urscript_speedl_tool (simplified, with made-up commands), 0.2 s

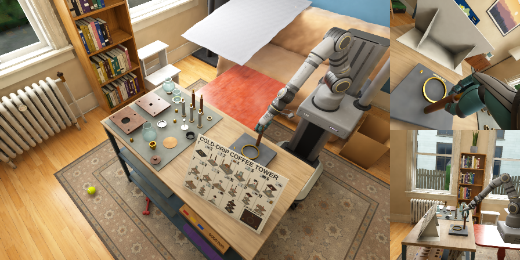R 341 912 785, 1 100 1, -89 1 -46, 12, tips 11 25 104, 18 51 106, 3 49 105. Base. Camera 1063, -1 75 66, 100 1 0

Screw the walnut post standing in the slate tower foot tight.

speedl(in_tool([-0.001, 0.000, -0.002, -0.01, -0.02, 1.33]), a=5)
rq_move(255)
set_thumb([0.002, 0.006, 0.000])
set_index([0.000, 0.000, 0.000])
set_middle([0.000, 0.000, 0.000])
set_base([0.000, 0.000, 0.00])
